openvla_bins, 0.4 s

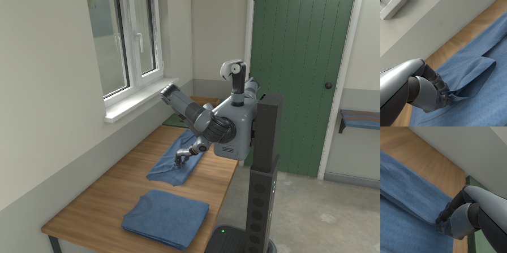R 40 38 2022, 3 91 41, -87 -17 46, 0, tips 15 39 124, 24 49 125, 6 50 124, -13 48 121. L -54 225 1585, -19 86 47, 92 33 -23, 0, tips 16 -39 124, 24 -53 125, 6 -52 126, -13 -48 121. Base. Camera 895, -3 -91 -41

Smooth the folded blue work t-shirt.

133 124 138 127 114 121 0 128 128 128 128 128 128 128 128 128 128 128 128 128 128 128 128 128 128 0 128 128 128 128 128 128 128 128 128 128 128 128 128 128 128
